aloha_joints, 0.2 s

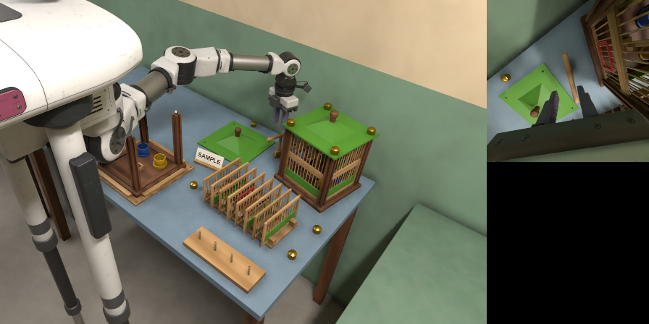R joints -22 93 101 56 81 83 -13, 903 -60 149, -1 0 -100, -35 -94 0, 36. Torso joints 677. Base. Camera -107 -650 889, 63 46 -63, 63 -77 7
[-0.393, 1.627, 1.754, 0.982, 1.416, 1.456, -0.220, 0.32, 0.677, 0.000, 0.000, 0.000]

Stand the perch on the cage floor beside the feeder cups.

[-0.340, 1.603, 1.764, 0.910, 1.428, 1.437, -0.225, 0.32, 0.677, 0.000, 0.000, 0.000]
